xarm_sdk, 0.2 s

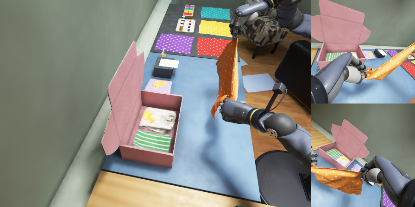R 639 -114 1208, 16 12 -98, 97 14 17, 0, tips 15 48 124, 22 56 127, 2 49 125, -13 47 122, -27 49 110. L 636 101 1047, -3 -80 -61, -100 6 -2, 0, tips 16 -37 125, 22 -52 126, 6 -52 127, -13 -47 121, -27 -49 109. Base. Camera 812 648 1588, 14 -66 -73, -98 -19 -1
right.set_servo_cartesian([638.5, -114.1, 1208.1, 170.0, -5.7, 99.3])
right.set_gripper_position(0)
right.move_thumb(15.3, 47.6, 124.3)
right.move_index(22.0, 55.9, 127.1)
right.move_middle(1.9, 48.7, 124.8)
right.move_ring(-12.8, 46.6, 121.8)
right.move_little(-27.1, 49.0, 109.6)
left.set_servo_cartesian([636.2, 100.7, 1047.0, -177.6, -52.7, -95.1])
left.set_gripper_position(0)
left.move_thumb(16.0, -37.5, 124.9)
left.move_index(21.9, -52.1, 126.2)
left.move_middle(6.1, -51.8, 127.1)
left.move_ring(-12.9, -47.5, 121.2)
left.move_little(-27.3, -49.0, 109.2)
base.move(0.0, 0.0, 0.0)

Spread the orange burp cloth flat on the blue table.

right.set_servo_cartesian([643.3, -89.8, 1226.9, 167.9, -3.4, 99.7])
right.move_thumb(20.7, 86.7, 101.3)
right.move_index(18.4, 28.6, 114.3)
right.move_middle(5.5, 38.1, 118.8)
right.move_little(-27.0, 49.7, 109.6)
left.set_servo_cartesian([640.1, 94.5, 1032.3, -177.5, -60.2, -94.2])
left.move_thumb(21.0, -78.3, 102.2)
left.move_index(18.8, -28.9, 114.4)
left.move_middle(4.9, -36.6, 118.7)
left.move_ring(-12.9, -47.3, 121.1)
left.move_little(-27.2, -49.1, 109.2)
base.move(-0.2, 0.0, 0.0)
